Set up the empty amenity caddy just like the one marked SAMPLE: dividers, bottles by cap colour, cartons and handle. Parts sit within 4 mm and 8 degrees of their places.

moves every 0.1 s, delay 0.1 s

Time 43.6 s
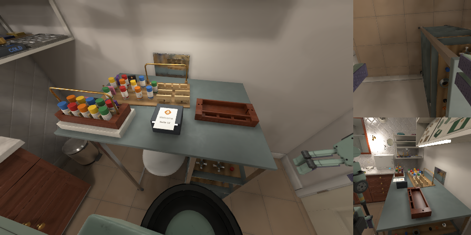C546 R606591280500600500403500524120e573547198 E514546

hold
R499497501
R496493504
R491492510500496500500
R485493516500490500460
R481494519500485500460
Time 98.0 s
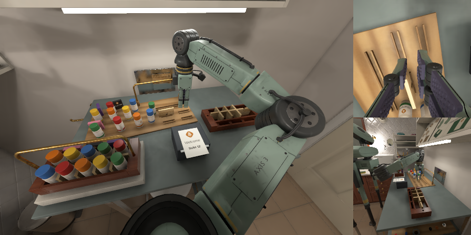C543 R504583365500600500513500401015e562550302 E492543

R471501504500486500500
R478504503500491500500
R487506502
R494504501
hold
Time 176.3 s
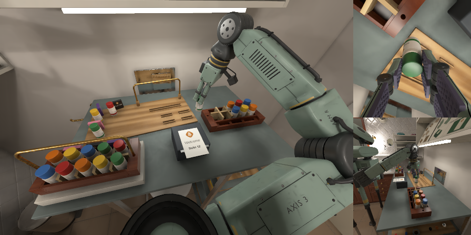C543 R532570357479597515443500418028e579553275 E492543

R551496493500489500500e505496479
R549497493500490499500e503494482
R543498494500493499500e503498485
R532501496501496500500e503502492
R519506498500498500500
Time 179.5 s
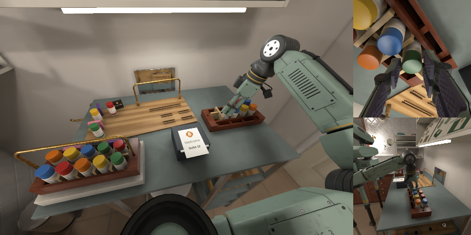C543 R558581353474596512456500410033e583555263 E492543

R483487499e496488504
R470493499499500500500
R457498498499501499500
R448500498498503498506e494488508
R444501497498504498500e491483511
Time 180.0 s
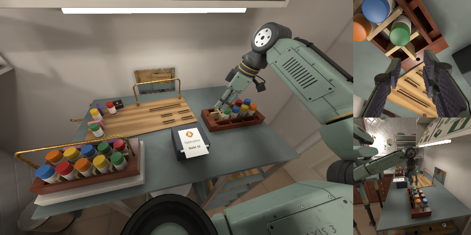C543 R543576352476596512455500411033e580550265 E492543

R444501497497505498500e489482515
R445500498497505498500
R443500498498504498500e488494529
R445500498498504498500e488498532
R444500498498504499500e485501537
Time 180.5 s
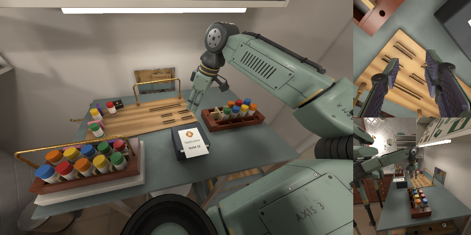C543 R512576351482598509448498415039e574543278 E492543

R444499498498504498500e481498537
R444499498498503498500e477500541
R445499498498503498500e474498540
R445500498499504499500e470501541
R445500498499504498500e466497537
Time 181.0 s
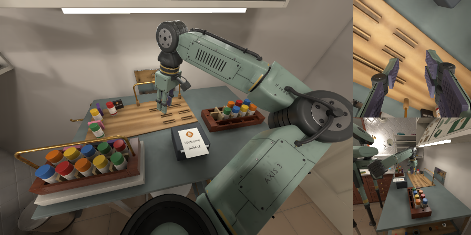C543 R482576350487599506442497419039e560543300 E492543

R445500498498504498500e462497536
R444501498498504498500e458499536
R445502498499504498500e456498532
R445503497499504498500e453503531
R444503496499504498500
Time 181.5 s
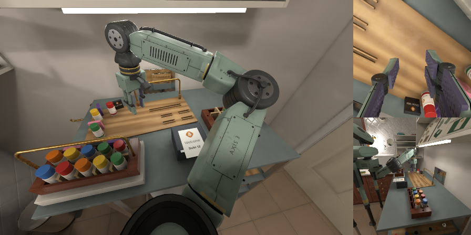C543 R452577349492600504435498424039e536542319 E492543

R444504497499504498500
R445504497499505498500
R444503498498505498500e444493511
R445501501498505497500e442493507
R452497507499505497500e445496503
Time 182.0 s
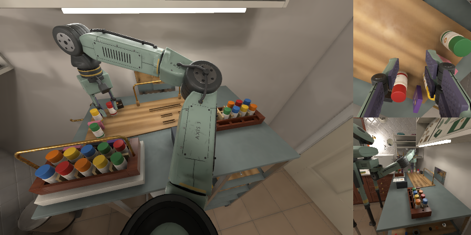C543 R422578347497600501429499430039e505539327 E492543

R461495511500504498500e453498500
R475497511
R486500509
R496502506
hold
